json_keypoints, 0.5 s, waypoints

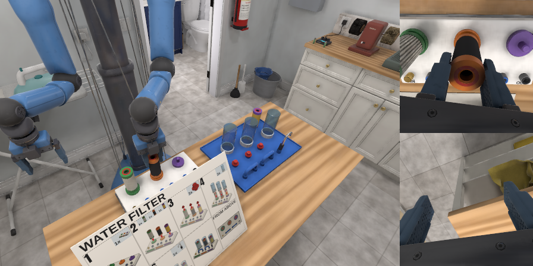R 351 -343 148, 0 0 -100, 0 100 0, 94. L 483 -19 132, 0 -1 -100, 0 100 -1, 40. Base. Camera 973 -104 727, -63 35 -70, 47 88 2
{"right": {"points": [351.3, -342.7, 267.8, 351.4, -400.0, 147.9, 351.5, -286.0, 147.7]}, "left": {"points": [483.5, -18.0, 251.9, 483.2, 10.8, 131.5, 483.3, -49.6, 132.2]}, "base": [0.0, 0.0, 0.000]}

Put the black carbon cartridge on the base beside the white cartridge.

{"right": {"points": [351.2, -343.4, 267.9, 351.8, -400.5, 147.9, 352.0, -286.5, 147.9]}, "left": {"points": [483.4, -18.0, 249.9, 483.2, 18.8, 129.4, 483.3, -57.6, 130.3]}, "base": [0.0, 0.2, 0.000]}
